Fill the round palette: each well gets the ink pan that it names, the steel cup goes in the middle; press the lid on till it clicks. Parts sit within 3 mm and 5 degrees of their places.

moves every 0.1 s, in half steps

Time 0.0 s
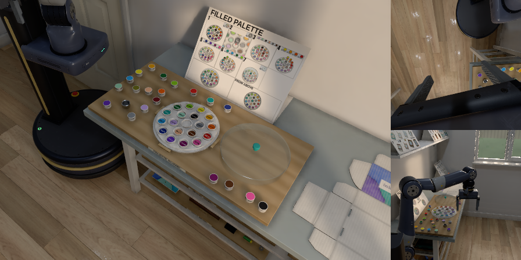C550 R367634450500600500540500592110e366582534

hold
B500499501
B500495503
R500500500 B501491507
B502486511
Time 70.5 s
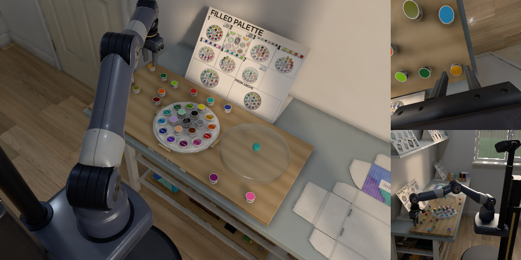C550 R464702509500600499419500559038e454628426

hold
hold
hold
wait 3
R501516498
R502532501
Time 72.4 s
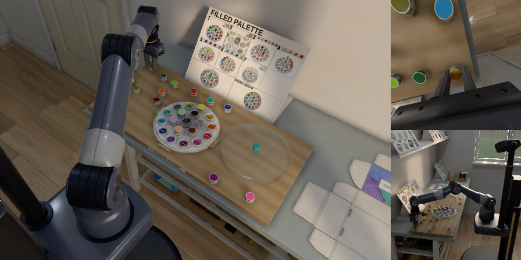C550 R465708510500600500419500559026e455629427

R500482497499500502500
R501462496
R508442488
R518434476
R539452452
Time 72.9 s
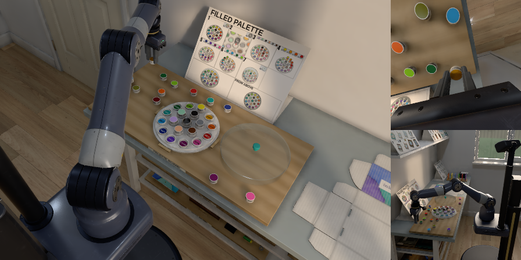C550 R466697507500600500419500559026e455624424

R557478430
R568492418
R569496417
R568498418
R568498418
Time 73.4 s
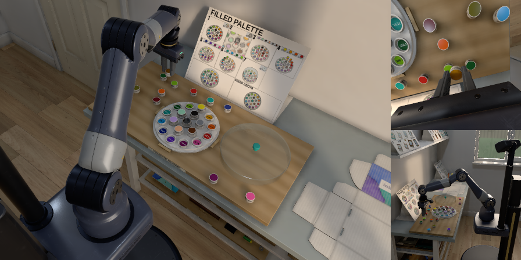C550 R486695485499600500419499559026e463607409

R566498420
R568498418
R568498418
R568498418
R568498418
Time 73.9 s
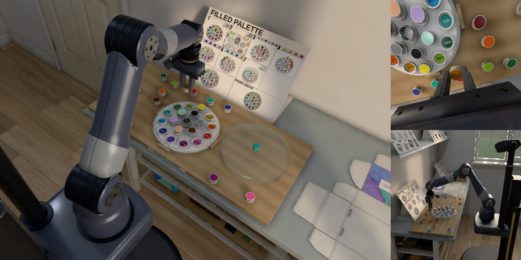C550 R502695465499600500419499559026e469598396

R567500416
R566500420
R564502423
R556514432
R542526449
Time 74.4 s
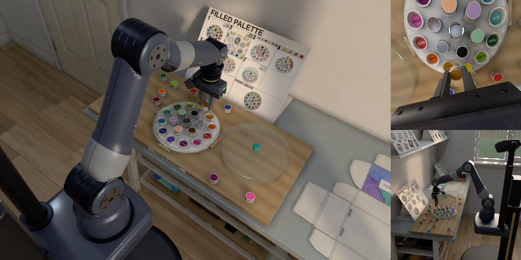C550 R520696444499600500419499559026e475594386

R523532470
R508528488
R503514497
hold
R498500499
hold
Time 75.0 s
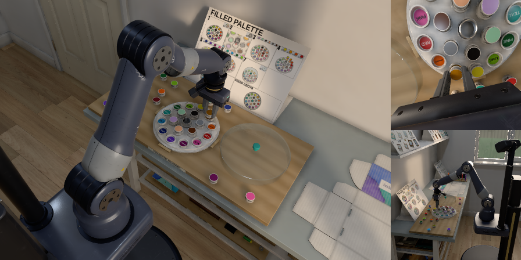C550 R523702440500600500419500559026e478596386

hold
hold
R500498500
hold
hold
R498500499
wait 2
R498500499
R500502497
R500508497
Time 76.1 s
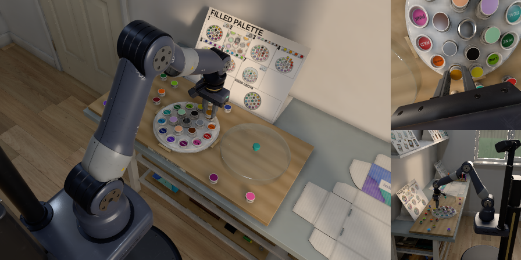C550 R523702440500600500419500559026e478596386

R498512499
R498508499
hold
hold
R498500499500500500510
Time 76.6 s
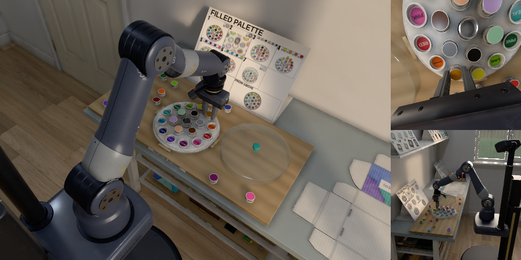C550 R523704440500600500419500559026e478596387

R498500499500500500507
hold
R501498498
R501496498
R497482500
R489470506502500501505
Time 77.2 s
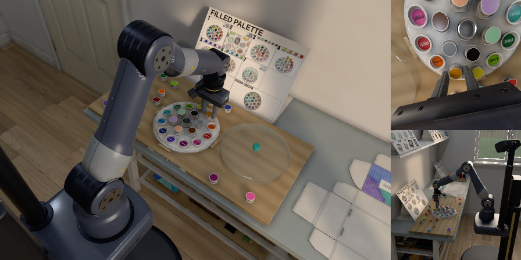C550 R522702440500600500419500559033e478596386

R467470519502504501500
R446476535500508500500
R428484547500510500500
R419494554500510500500
R415500556500508500500
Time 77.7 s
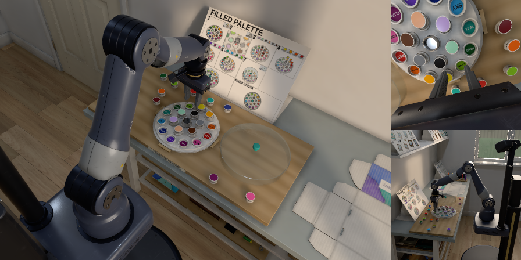C550 R505698452500600500424500565038e470594389

R415500556500508500500
R415498556502510501500
R418498556502510501500
R423500553500508500500
R431504546500508500500
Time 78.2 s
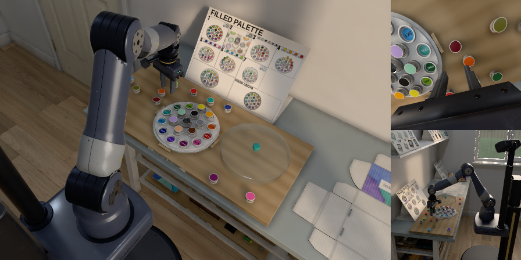C550 R483698468500600500430500571038e462597397

R450514534
R473522516
R490516505502500501500
R497504500
hold
hold
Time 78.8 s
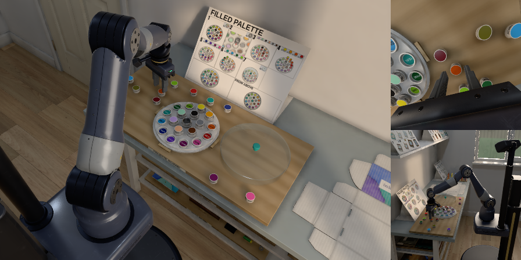C550 R477702472500600500431500572038e459599401

hold
hold
R501498496
hold
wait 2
R500518500
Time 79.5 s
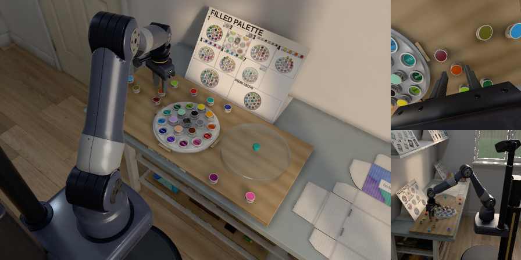C550 R477702471500600500431500572038e459599401

R502534501
R502530501
R501516498
R500508497
hold
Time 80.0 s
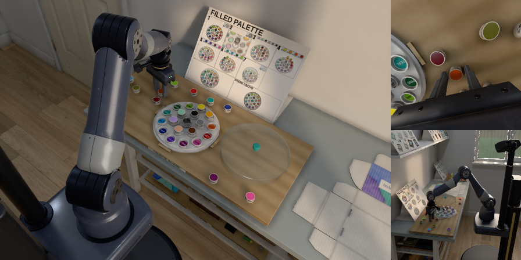C550 R477708472500600500431500572038e460601404

hold
R500498497500500500462
hold
hold
hold
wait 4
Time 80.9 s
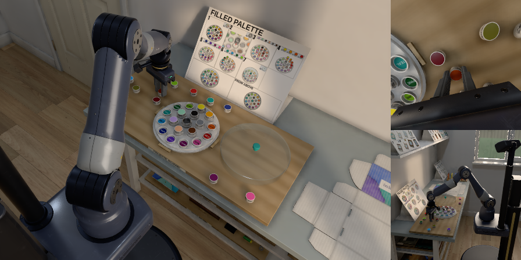C550 R477708472500600500431500572026e460601404

R501482498
R503464497
R508444491
R518436482
R541452461
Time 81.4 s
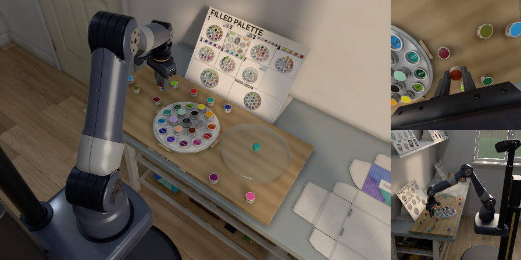C550 R479699471500600500431500572026e459597398

R564478441
R572492432
R574498429
R576500431
R574500432
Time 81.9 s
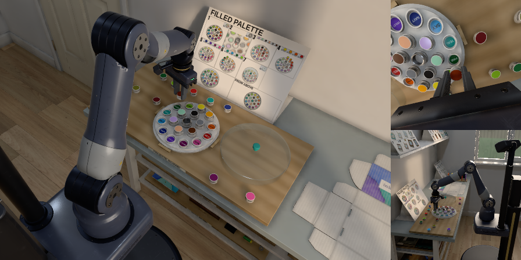C550 R498695453499600500431499572026e466592387

R573498431
R572498432
R574500432
R572502435
R561514444
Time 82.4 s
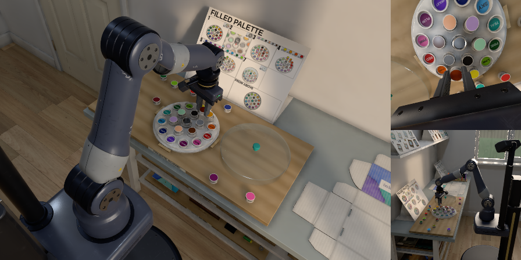C550 R517695436499600500431499572026e473591379

R544530458
R524534476
R508528491
R501514498501500498500
hold
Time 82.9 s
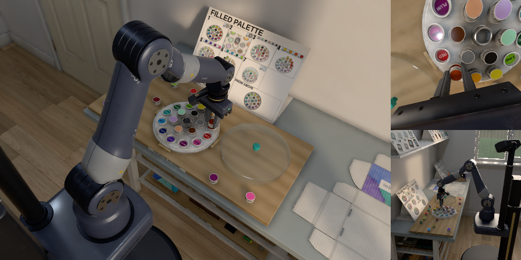C550 R525702428500600500430500572026e477592380

hold
hold
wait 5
R498502499
R498506499
R498510499
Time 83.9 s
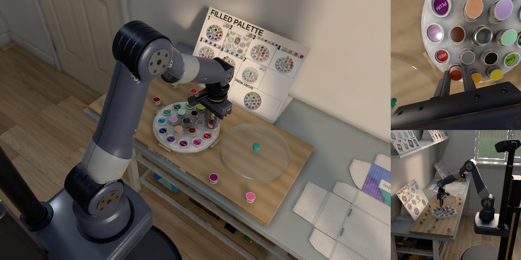C550 R525703428500600500430500572026e477593380

R498512499
R498508499
hold
hold
R500500500500500500510
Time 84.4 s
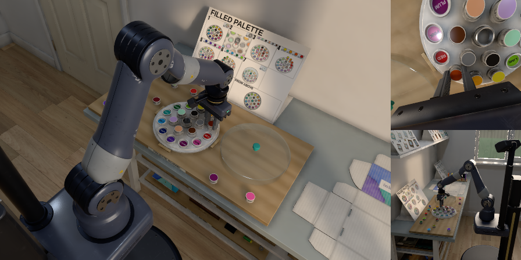C550 R525704428500600500430500572026e478593380

R500500500500500500507
hold
R500500497
R500490500
R498474506
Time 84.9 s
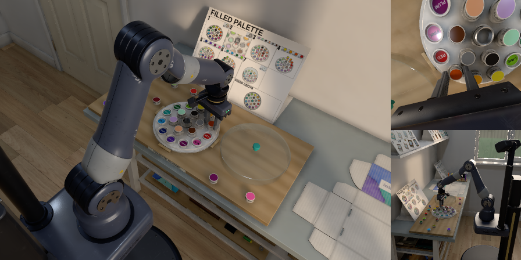C550 R525703429500600500431500572033e478593380

R490466523500498500505
R480470551500492500500
R470482577500490500500
R464492593500490500500
R464498601500488500500
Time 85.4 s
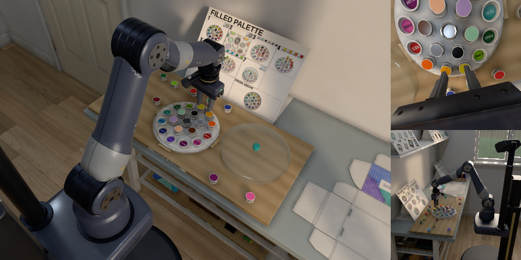C550 R518698448500600500425500566038e475595387

R462498602500488500500
R462500599502488501500
R464502593502488501500
R473510572502492501500
R482520545
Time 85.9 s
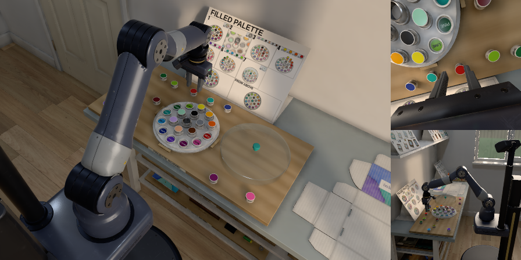C550 R509700472500600500419500559038e474605402

R492520522
hold
R500502500
hold
hold
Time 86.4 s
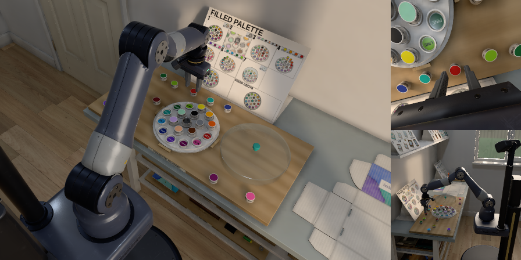C550 R508702474499600500419499559038e474607405

R503514497
R503530497
R500530497
R500518497
hold
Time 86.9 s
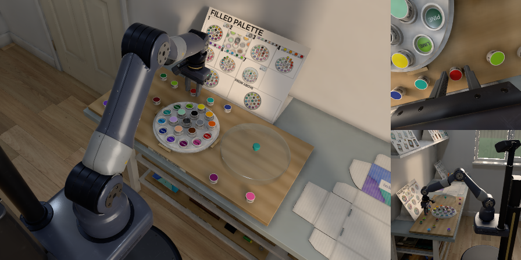C550 R508708474499600500419499559038e475609407

hold
R501498498500498500462
hold
hold
hold
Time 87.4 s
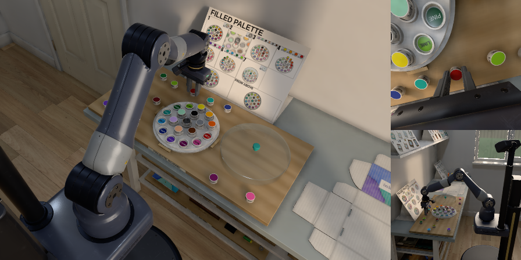C550 R509708474499600500419500558026e475609407

hold
hold
R498482499501502498500
R498462496
R500442484500502500500
R505434470
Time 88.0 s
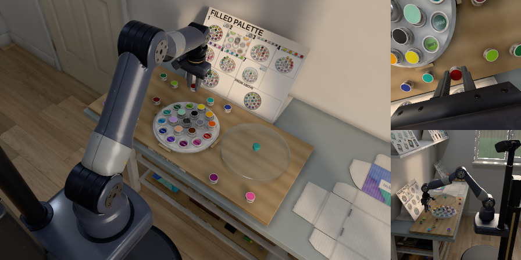C550 R509699472500600500420500560026e474606404

R511452438
R519478408
R522494395
R521498396
R521498396498500499500
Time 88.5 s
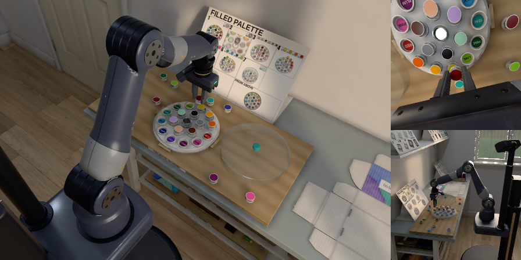C550 R513695450500600501420499560026e472594388

R522498395
R523498393
R521502399
R518514412
R513528432
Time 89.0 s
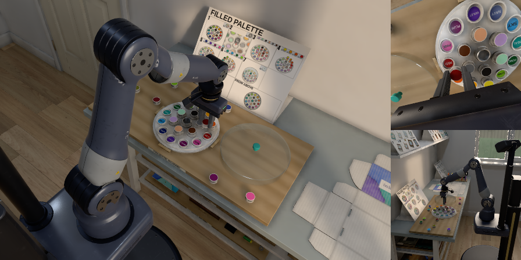C550 R519697421500600501420500560026e471588373

R509532462
R505528485
R501518496
hold
hold
hold
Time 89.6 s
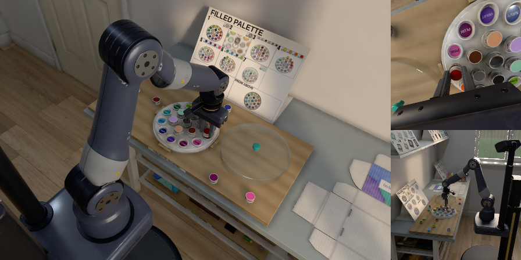C550 R520702418500600500420500559026e473588373

R503502500
R504508501
R503512500
R500514500
hold
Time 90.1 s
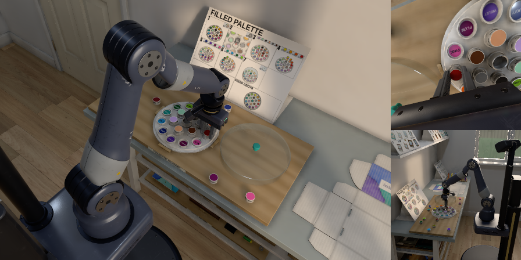C550 R521704418500600500420500560026e474589374

R498502499
hold
hold
R501500498500498500510
R501500498500498500507
hold
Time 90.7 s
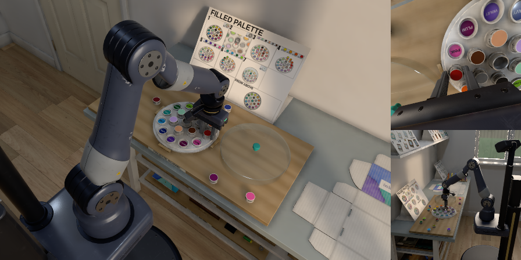C550 R521705418500600500419500559033e474589374

R498500499
R500492500
R502476504
R508468518500500500505
R521468540
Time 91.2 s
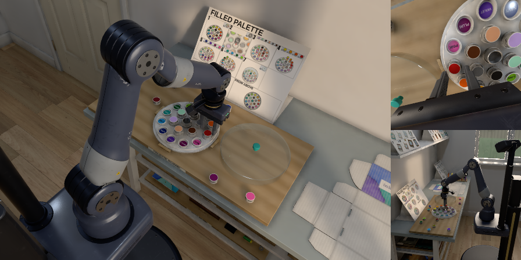C550 R522700421500600500419500559038e473589374

R533478560
R542490573
R544498580
R547500583
R544500578
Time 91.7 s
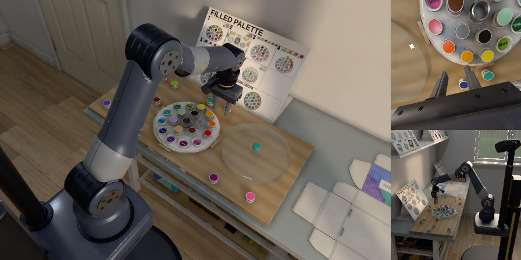C550 R533698440500600499419500559038e482598386

R540504574
R531510559501498498500
R520520535
R510518516
hold
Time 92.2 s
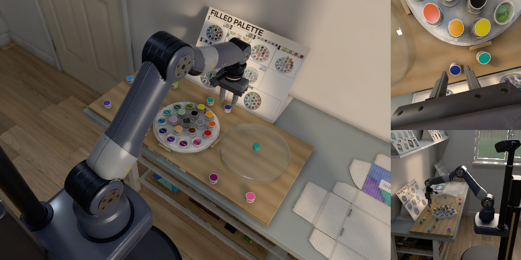C550 R541702454500600500419501558038e489608396

R500500500
hold
hold
R501516496
R501534496
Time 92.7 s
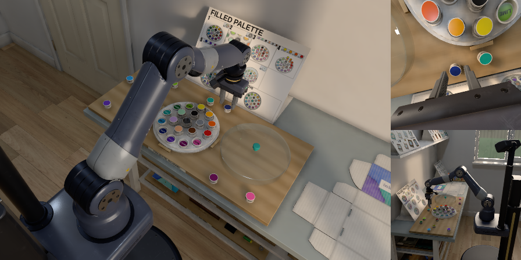C550 R541705453500600500419500558038e489608396

R503530497
R501516498
R500506497
hold
hold
R498498499502500501462
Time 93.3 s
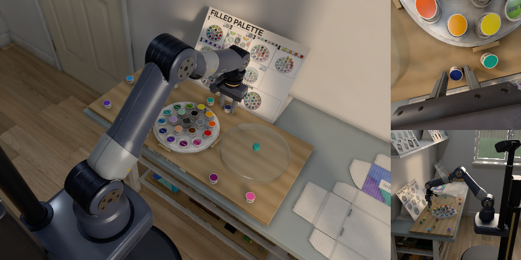C550 R541708453501600500419500558038e490610397

hold
R498498499500500500500
hold
hold
hold
